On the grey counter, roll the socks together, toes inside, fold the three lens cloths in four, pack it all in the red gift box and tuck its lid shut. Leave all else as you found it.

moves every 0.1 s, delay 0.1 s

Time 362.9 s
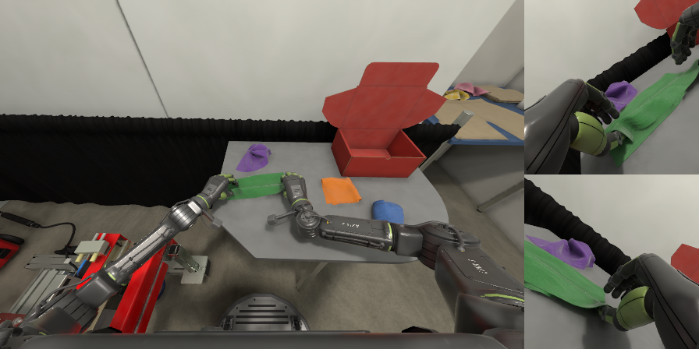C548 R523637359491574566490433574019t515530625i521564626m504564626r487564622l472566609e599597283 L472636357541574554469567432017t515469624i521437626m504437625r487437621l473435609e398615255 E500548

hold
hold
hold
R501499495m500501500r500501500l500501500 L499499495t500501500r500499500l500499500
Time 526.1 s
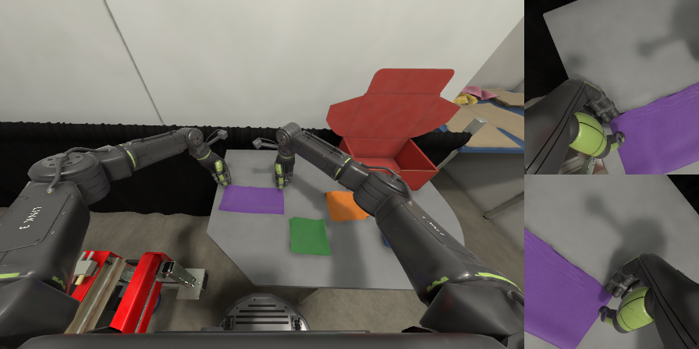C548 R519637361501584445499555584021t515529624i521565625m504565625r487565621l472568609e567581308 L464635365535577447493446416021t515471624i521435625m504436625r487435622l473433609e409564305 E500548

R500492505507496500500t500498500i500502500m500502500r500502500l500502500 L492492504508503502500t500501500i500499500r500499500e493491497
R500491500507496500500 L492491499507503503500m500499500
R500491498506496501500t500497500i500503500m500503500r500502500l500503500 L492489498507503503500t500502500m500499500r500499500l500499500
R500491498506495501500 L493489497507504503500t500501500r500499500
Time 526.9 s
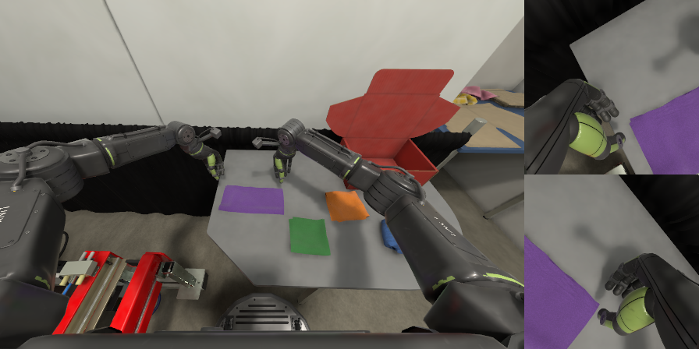C548 R518631364506592461488539591030t515525624i521569625m504570625r487570622l472572609e573580307 L457628367524589461486463408024t515473624i521433625m504433625r487433622l473431609e401558301 E500548

R497486497505494501500t501497500i500502500m500502500r500503500l501502500 L492482495507507504500t500502500m500499500r500498500l500499500
R497485498505493501500 L491481495507508505500
R496484498504493501500t500497500i500502500m500502500r500503500l500502500 L491480493507509505500i500499500m500499500l500498500
R495483498504493501500 L491479493506509505500m500499500
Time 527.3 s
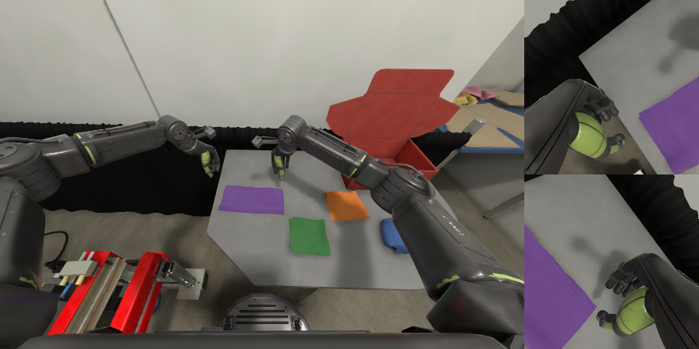C548 R516625364508595469479532592035t515522624i521572625m504572625r487573622l473574609e576578307 L453621366514594469479472406027t515475624i521432625m504432625r487431622l473430609e395553298 E500548

R495483497504493501500i500502500m500502500l500502500 L491479492506509506500t500501500m500499500
R497486498503494501500 L493482493505508505500
R498489498501495501500 L495487494503506503500
R499494499 L498493497
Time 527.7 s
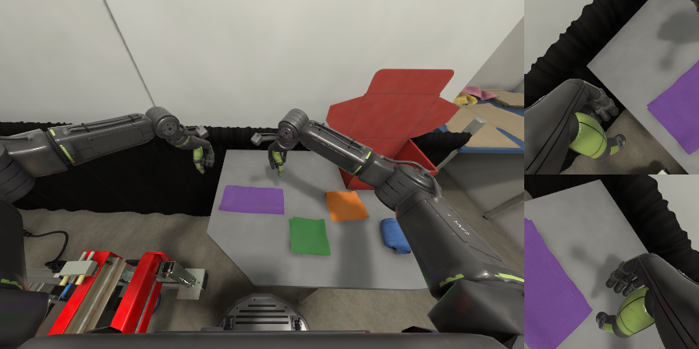C548 R514618364510596475468526591039t515520624i521574625m504574625r487575622l473576610e577576307 L448613364502597477468479408029t515475624i521431625m504431625r487431622l473428609e390549294 E500548

L500497498501501501500
L501499499
L501499499500500500500
hold
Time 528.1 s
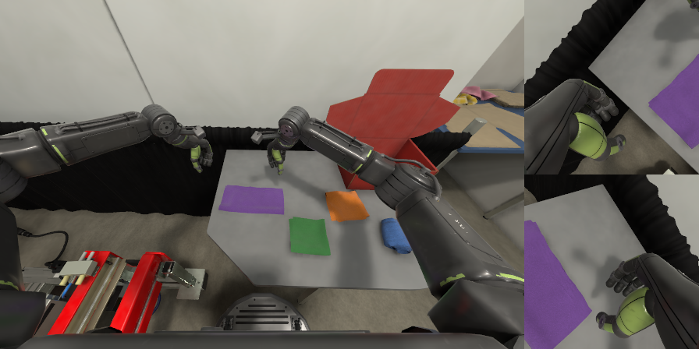C548 R514617364510596475467527591039t515520624i521574625m504574625r487575622l473576610e577575307 L447612363500598478466479408029t515476624i521431625m504431625r487431622l473428609e390548293 E500548

hold
R498499497501497501500
R495499495502493501500t500499500i500501500m500501500r500501500l500501500
R492500493503490502500
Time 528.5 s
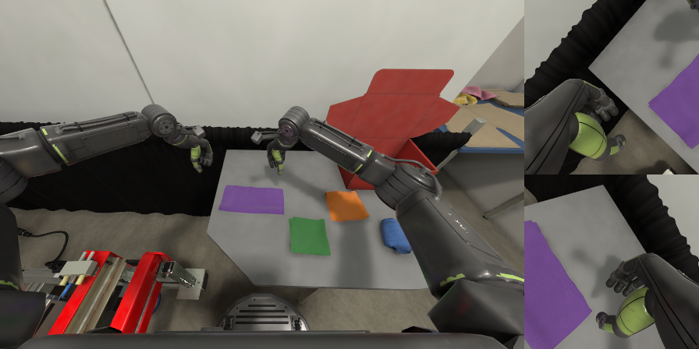C548 R513617363510597476465526590039t515520624i521574625m504574625r487575622l473576610e577576307 L447612363501597478466479408029t515476624i521431625m504431625r487431622l473428609e390548293 E500548

R489500492504487502500
R489501492504486502500
R489502492503486502500t500499500l500501500
R490502492503486503500
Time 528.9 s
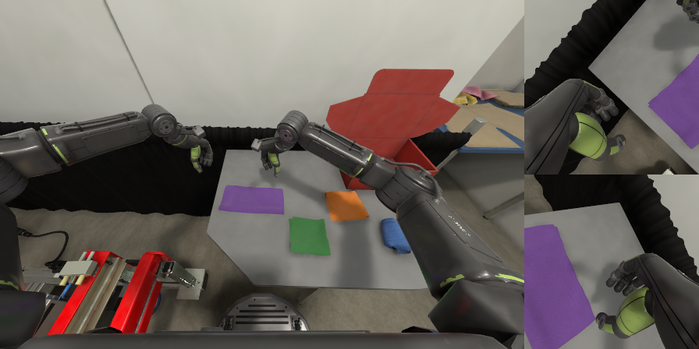C548 R509618361511598483449521584041t515519624i521575625m504575625r487576622l473577610e578577306 L447612363501597478466479408029t515476624i521431625m504431625r487431622l473428609e390548293 E500548

R490502491503485503500i500501500m500501500r500501500
R491503492503486503500
R490504492503486503500
R490504492503486503500
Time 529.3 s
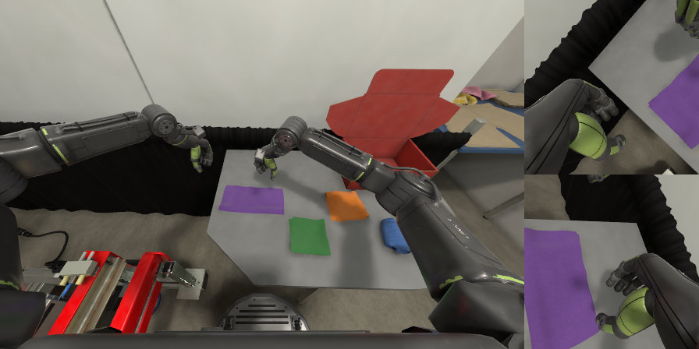C548 R504620358510599490430514570043t515518624i521576625m504576625r487576622l473578610e579580305 L447612363501597478466479408029t515476624i521431625m504431625r487431622l473428609e390548293 E500548

R491504492502486503500t500499500l500501500
R492504492501486503500e499501500
R491504492501485503500
R492505492502485503500
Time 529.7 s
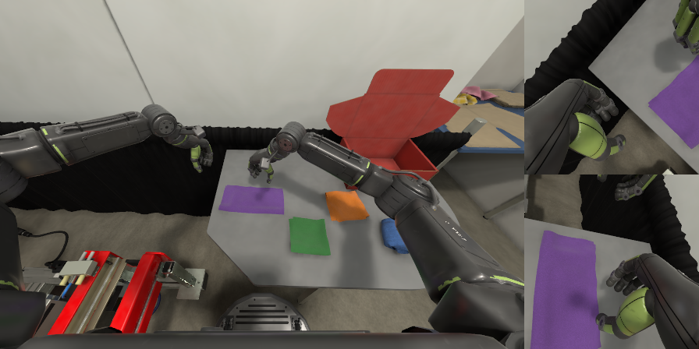C548 R500622355508600494418510556043t515518624i521576625m503576625r487576622l473579610e579581305 L447612363501597478466479408029t515476624i521431625m504431625r487431622l473428609e390548293 E500548

R491507490502484503500
R491507490501482504500
R491509490501481504500
R492510491501483504500
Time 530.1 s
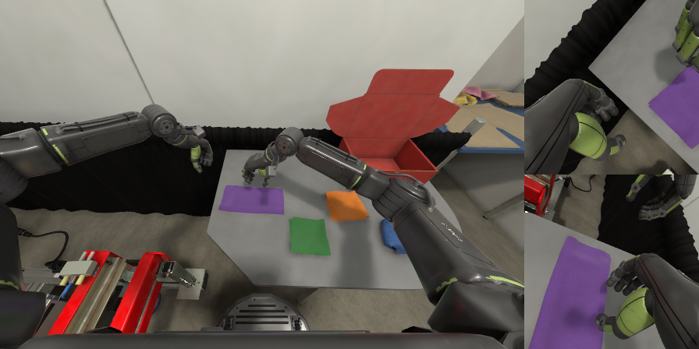C548 R495625352503600498405504530043t515518624i521576625m504576625r487576622l473579610e577585304 L447612363501597478466479408029t515476624i521431625m504431625r487431622l473428609e390549293 E500548

R493511492501485503500
R495512493500488502500
R497513496500492502500
R499516498500495501500
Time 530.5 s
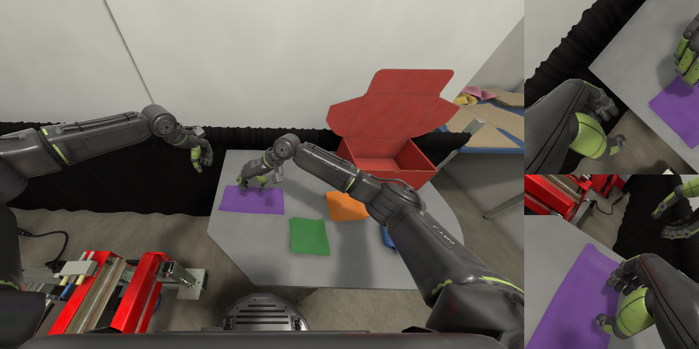C548 R492630349500600499401500512043t515518624i521576625m504576625r487576622l473579610e575587303 L447612363501597478466479408029t515476624i521431625m504431625r487431622l473428609e390549293 E500548

R500518498
R501516499
R501512499
R501506499
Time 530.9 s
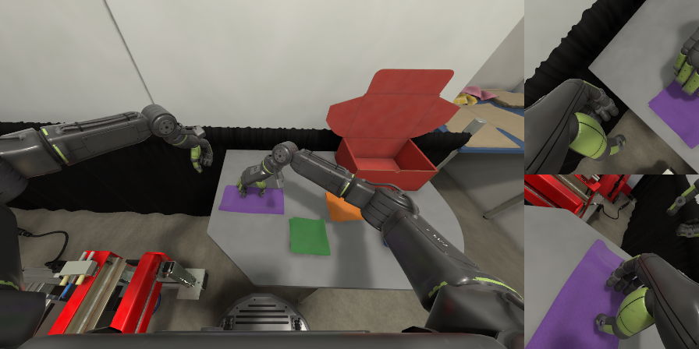C548 R491637349499600499400499507043t515518624i521576625m503576625r487576622l473579610e573590302 L447612363501597478466479408029t515476624i521431625m504431625r487431622l473428609e390549293 E500548

R501501499
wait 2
R501499499
R501500499
R501502499
